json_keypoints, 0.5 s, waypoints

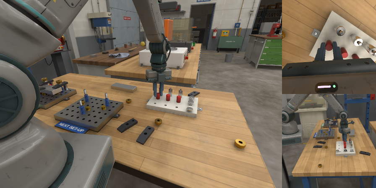R 536 -234 49, 0 -1 -100, 34 -94 1, 19. Base. Camera -71 -238 342, 89 13 -44, 13 -99 -3
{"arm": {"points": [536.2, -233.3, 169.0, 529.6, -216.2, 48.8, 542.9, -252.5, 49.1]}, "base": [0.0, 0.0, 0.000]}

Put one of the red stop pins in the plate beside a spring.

{"arm": {"points": [535.3, -231.0, 208.2, 532.0, -222.7, 88.1, 538.8, -241.5, 88.3]}, "base": [0.1, 0.0, 0.000]}
